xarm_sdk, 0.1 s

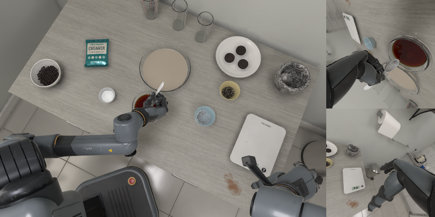R 618 4 406, 0 0 -100, 100 0 0, 96, tips 17 -13 122, 29 106 123, 6 107 125, -18 107 121. L 411 380 139, 31 85 -43, -71 51 48, 0, tips 17 -40 123, 24 -56 124, 6 -54 123, -14 -43 57. Camera 364 108 1053, 6 23 -97, 95 -32 -1
right.set_servo_cartesian([618.3, 3.5, 406.0, -180.0, 0.0, 90.0])
right.set_gripper_position(850)
right.move_thumb(16.8, -12.7, 121.9)
right.move_index(29.1, 106.0, 123.5)
right.move_middle(5.6, 107.0, 124.6)
right.move_ring(-18.0, 106.8, 121.1)
left.set_servo_cartesian([410.9, 380.2, 139.3, 131.6, 49.6, -166.2])
left.set_gripper_position(0)
left.move_thumb(16.8, -40.1, 123.0)
left.move_index(24.3, -55.9, 124.0)
left.move_middle(5.6, -53.6, 122.5)
left.move_ring(-13.5, -42.6, 56.9)

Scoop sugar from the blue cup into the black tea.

right.set_servo_cartesian([618.6, 3.4, 405.8, -180.0, 0.0, 90.0])
left.set_servo_cartesian([402.0, 387.3, 138.0, 144.6, 54.8, -155.3])
left.move_thumb(17.4, -51.1, 119.0)
left.move_index(24.3, -50.4, 121.9)
left.move_middle(5.6, -48.5, 120.4)
left.move_ring(-13.4, -42.4, 57.3)
